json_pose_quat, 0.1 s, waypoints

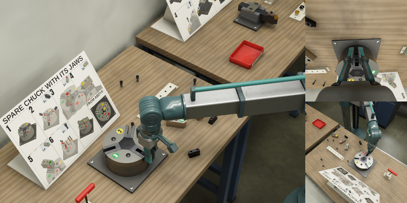R 602 -559 102, 0 -1 -100, 100 0 0, 12. Base. Camera 1376 56 1390, -55 -43 -72, -61 79 -1
{"arm": {"position": [0.602, -0.559, 0.102], "rotation": [0.003, 0.706, 0.708, -0.002], "gripper": 0.012}, "base": [0.000, 0.000, 0.000]}

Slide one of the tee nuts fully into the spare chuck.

{"arm": {"position": [0.602, -0.565, 0.102], "rotation": [-0.003, 0.706, 0.708, 0.003], "gripper": 0.000}}
